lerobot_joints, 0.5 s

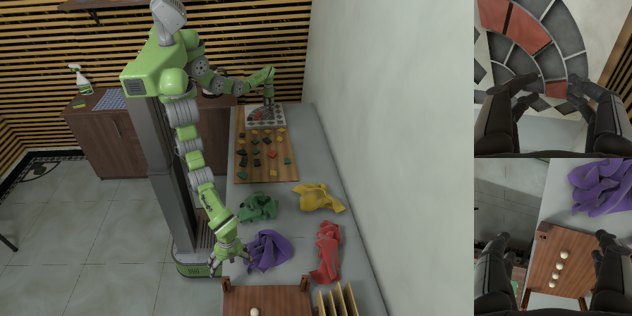R joints 68 -2 55 64 112 157 27, 244 -605 180, 0 0 -100, 96 28 0, 126, tips 18 -74 147, 18 74 147, -18 74 147, -18 -74 147. L joints 45 37 11 43 144 110 18, 477 592 67, 1 0 -100, -15 99 0, 45, tips 18 31 146, 18 -31 147, -18 -31 147, -18 31 147. Torso joints 803. Base. Camera 325 -1084 1129, -4 74 -68, 100 0 -6
{"right_j1.pos": 68.5, "right_j2.pos": -2.5, "right_j3.pos": 55.2, "right_j4.pos": 63.6, "right_j5.pos": 112.5, "right_j6.pos": 156.9, "right_j7.pos": 27.4, "right_grip.pos": 100, "right_thumb_x.pos": 18.4, "right_thumb_y.pos": -73.9, "right_thumb_z.pos": 146.7, "right_index_x.pos": 18.4, "right_index_y.pos": 73.7, "right_index_z.pos": 146.7, "right_middle_x.pos": -18.4, "right_middle_y.pos": 73.7, "right_middle_z.pos": 146.7, "right_ring_x.pos": -18.4, "right_ring_y.pos": -73.7, "right_ring_z.pos": 146.7, "left_j1.pos": 45.0, "left_j2.pos": 36.8, "left_j3.pos": 11.3, "left_j4.pos": 43.1, "left_j5.pos": 144.4, "left_j6.pos": 110.5, "left_j7.pos": 17.8, "left_grip.pos": 36, "left_thumb_x.pos": 18.3, "left_thumb_y.pos": 30.5, "left_thumb_z.pos": 146.4, "left_index_x.pos": 18.4, "left_index_y.pos": -31.0, "left_index_z.pos": 146.8, "left_middle_x.pos": -18.4, "left_middle_y.pos": -30.8, "left_middle_z.pos": 146.9, "left_ring_x.pos": -18.4, "left_ring_y.pos": 30.7, "left_ring_z.pos": 146.6, "t1.pos": 803.2, "forward.pos": 0.0, "left.pos": 0.0, "turn_left.pos": 0.0}

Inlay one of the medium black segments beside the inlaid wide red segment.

{"right_j1.pos": 68.5, "right_j2.pos": -2.5, "right_j3.pos": 55.2, "right_j4.pos": 63.6, "right_j5.pos": 112.5, "right_j6.pos": 156.9, "right_j7.pos": 27.4, "right_grip.pos": 100, "right_thumb_x.pos": 18.4, "right_thumb_y.pos": -73.8, "right_thumb_z.pos": 146.7, "right_index_x.pos": 18.4, "right_index_y.pos": 73.6, "right_index_z.pos": 146.7, "right_middle_x.pos": -18.4, "right_middle_y.pos": 73.6, "right_middle_z.pos": 146.7, "right_ring_x.pos": -18.4, "right_ring_y.pos": -73.6, "right_ring_z.pos": 146.7, "left_j1.pos": 35.8, "left_j2.pos": 10.4, "left_j3.pos": 29.3, "left_j4.pos": 63.1, "left_j5.pos": 133.4, "left_j6.pos": 129.1, "left_j7.pos": -4.0, "left_grip.pos": 33, "left_thumb_x.pos": 18.3, "left_thumb_y.pos": 29.4, "left_thumb_z.pos": 146.4, "left_index_x.pos": 18.4, "left_index_y.pos": -28.6, "left_index_z.pos": 146.8, "left_middle_x.pos": -18.4, "left_middle_y.pos": -28.8, "left_middle_z.pos": 146.4, "left_ring_x.pos": -18.4, "left_ring_y.pos": 28.4, "left_ring_z.pos": 146.6, "t1.pos": 803.3, "forward.pos": 0.1, "left.pos": -0.1, "turn_left.pos": 0.0}
